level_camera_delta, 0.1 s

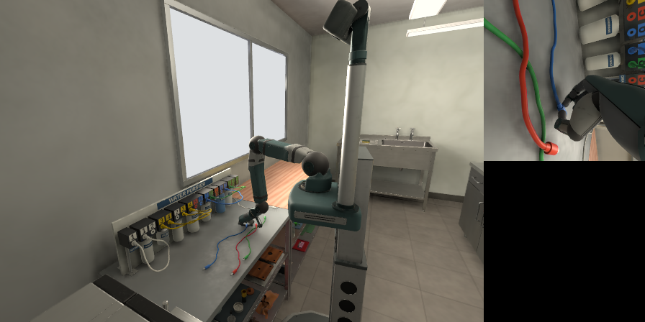R 3 762 1304, 11 85 51, -98 1 20, 2, tips 17 34 107, 19 57 108, 7 45 63. Base. Camera 768, -1 25 97, 100 4 0

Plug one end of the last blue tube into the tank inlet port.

R499501500500500500498t503522486i504480486m500500500 B500500500
